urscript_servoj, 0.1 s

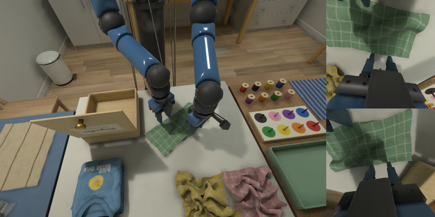R joints -29 13 75 0 -83 -4, 473 0 54, 6 4 -100, 54 -84 0, 36. L joints -10 22 61 2 -85 -138, 541 125 48, -5 -2 -100, -53 85 1, 36. Torso joints 789. Base. Camera 826 -25 609, -58 4 -81, 12 99 -4
servoj([-0.5002, 0.2263, 1.3004, 0.0029, -1.4567, -0.0651]) # right
rq_move(157) # right
servoj([-0.1797, 0.3807, 1.0577, 0.0303, -1.4796, -2.4026]) # left
rq_move(157) # left
set_torso([0.789])
set_base([0.000, 0.000, 0.0000])

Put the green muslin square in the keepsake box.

servoj([-0.5564, 0.2353, 1.2398, 0.0027, -1.4167, -0.0094]) # right
rq_move(146) # right
servoj([-0.2267, 0.4461, 0.9172, 0.0331, -1.4034, -2.3675]) # left
rq_move(146) # left
set_base([0.000, 0.000, 0.0003])
